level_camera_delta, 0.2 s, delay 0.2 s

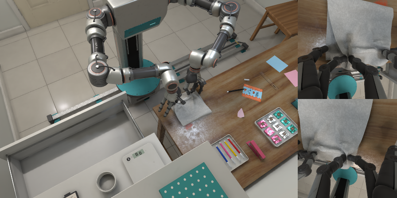R 159 1063 575, 21 98 1, -73 17 -66, 0, tips 0 -11 145, 23 100 132, 0 7 145, -23 99 132. L 257 1073 651, -3 93 -36, -88 -20 -42, 1, tips 0 11 145, 23 -56 147, 0 -8 145, -23 -35 149. Base. Camera 1857, 1 87 49, 100 -1 0

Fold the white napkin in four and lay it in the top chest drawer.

R500500499500500500500t500503499i500503498m500494497r500500501 L499505499499500501499t500497499i500500500m500508497r500487494 B500500500
